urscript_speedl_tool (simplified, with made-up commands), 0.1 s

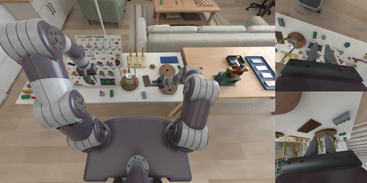R 132 822 512, -69 67 28, -38 0 -93, 26. L -284 590 398, 0 100 -1, -99 0 -14, 26. Base. Head 0 62. Camera 1625, 0 88 47, 100 0 0

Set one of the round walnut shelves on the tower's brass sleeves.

right: speedl(in_tool([0.187, -0.066, -0.141, 0.16, 0.03, 0.19]), a=5)
right: rq_move(186)
left: speedl(in_tool([0.000, 0.000, 0.000, 0.00, 0.00, 0.00]), a=5)
left: rq_move(183)
set_base([0.000, 0.000, 0.00])
set_head([0.00, 0.00])
